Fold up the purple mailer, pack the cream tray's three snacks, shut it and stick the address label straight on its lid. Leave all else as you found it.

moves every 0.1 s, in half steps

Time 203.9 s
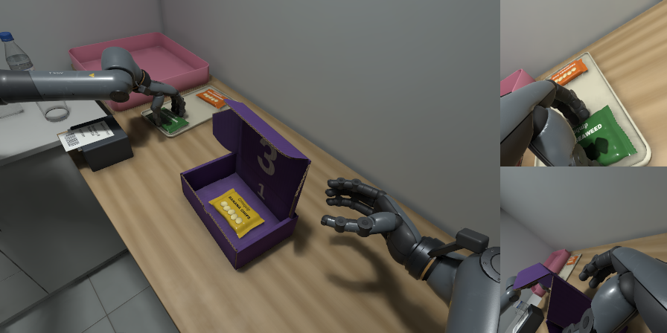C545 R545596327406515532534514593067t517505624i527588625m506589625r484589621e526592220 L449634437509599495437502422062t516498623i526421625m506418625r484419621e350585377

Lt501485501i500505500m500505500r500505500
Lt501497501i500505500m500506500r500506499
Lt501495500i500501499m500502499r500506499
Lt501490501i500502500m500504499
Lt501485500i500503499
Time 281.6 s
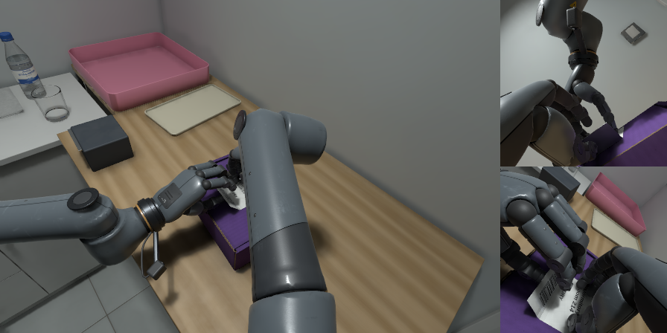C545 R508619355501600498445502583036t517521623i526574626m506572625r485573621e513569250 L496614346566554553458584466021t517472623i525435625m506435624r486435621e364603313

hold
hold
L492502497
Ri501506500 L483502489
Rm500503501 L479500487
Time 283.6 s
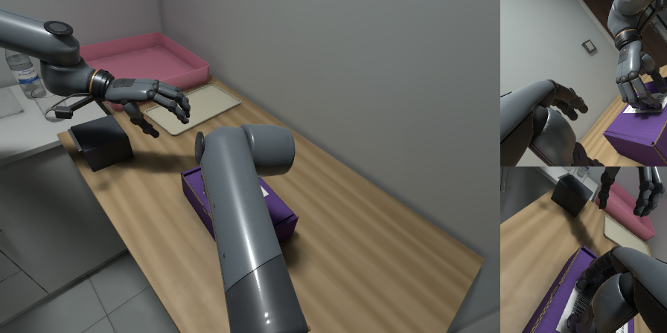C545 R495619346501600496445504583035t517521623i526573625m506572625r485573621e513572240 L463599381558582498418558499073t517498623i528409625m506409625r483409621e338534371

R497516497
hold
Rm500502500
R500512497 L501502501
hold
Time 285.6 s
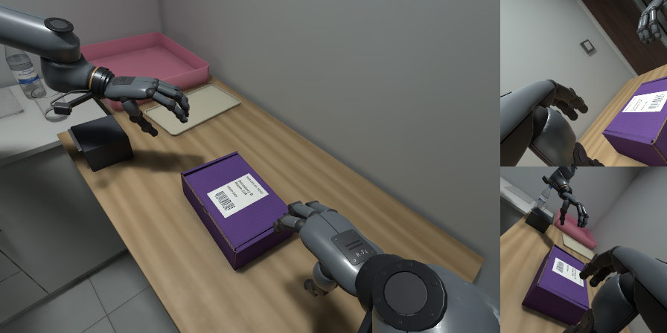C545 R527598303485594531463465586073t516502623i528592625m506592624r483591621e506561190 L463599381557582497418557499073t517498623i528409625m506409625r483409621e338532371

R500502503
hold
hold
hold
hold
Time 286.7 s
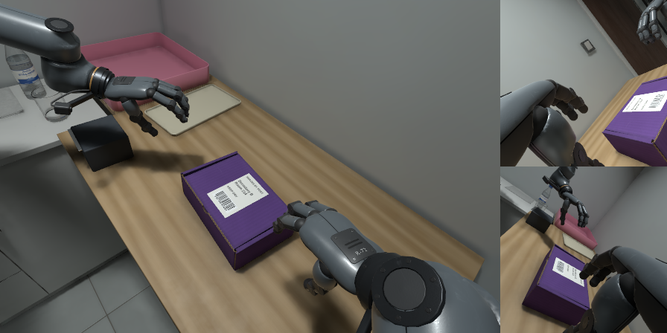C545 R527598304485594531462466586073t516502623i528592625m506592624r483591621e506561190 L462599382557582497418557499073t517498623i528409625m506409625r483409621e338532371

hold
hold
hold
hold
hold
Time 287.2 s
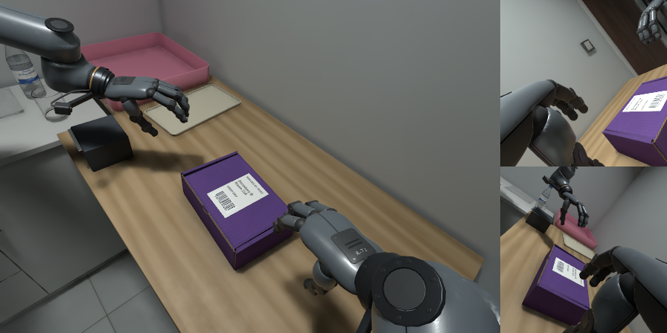C545 R527598304485594531462466586073t516502623i528592625m506592624r483591621e507561190 L462599382557582497418557499073t517498623i528409625m506409625r483409621e338532371

done
